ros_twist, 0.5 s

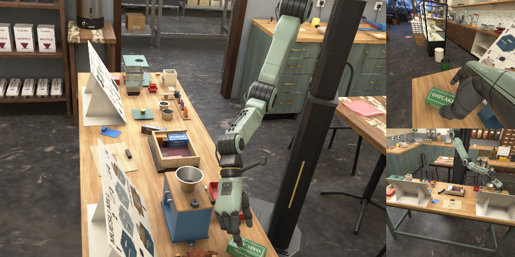R 41 765 83, -47 6 -88, 15 99 -1, 45, tips 19 12 149, 19 100 150, 8 52 89, -13 48 79. Base. Camera 17 1594 883, 22 -84 -50, -94 -31 11

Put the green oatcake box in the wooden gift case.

twist: {linear: {x: -0.030, y: 0.005, z: -0.069}, angular: {x: 0.00, y: 0.00, z: 0.00}}
gripper: {position: 0.041}
thumb: {thumb_x: 0.000, thumb_y: 0.009, thumb_z: 0.000}
index: {index_x: 0.000, index_y: -0.004, index_z: 0.000}
middle: {middle_x: 0.000, middle_y: 0.000, middle_z: 0.000}
ring: {ring_x: 0.000, ring_y: 0.000, ring_z: 0.000}
cmd_vel: {linear: {x: 0.000, y: 0.000}, angular: {z: 0.000}}
